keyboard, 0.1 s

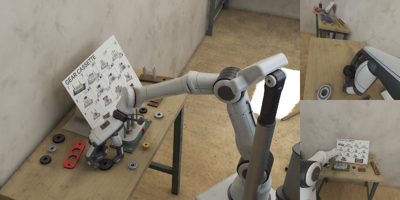R -184 1241 1164, 2 96 -27, -90 -11 -43, 31, tips 23 30 158, 23 103 159, 9 62 100, -14 58 89, -30 56 80. Base. Camera 1246, 0 62 79, 100 1 0

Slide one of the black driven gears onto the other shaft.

> r1 x15 thumb 0 3 0 index 0 -1 1 middle 0 1 -1 ring -1 1 -1 little -1 1 -2
